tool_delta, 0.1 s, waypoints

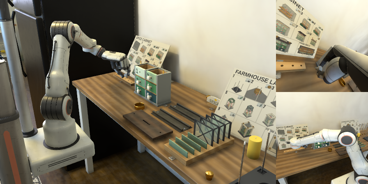R -96 590 1693, 35 94 -5, 93 -35 -8, 6, tips 21 47 176, 22 85 178, 9 64 89, -15 60 80, -31 59 72. Base. Camera 694, -1 39 92, 100 2 0

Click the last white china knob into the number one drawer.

R471490491488509507494t501514496i502486495m500499501r500500500l501499500 B501499500
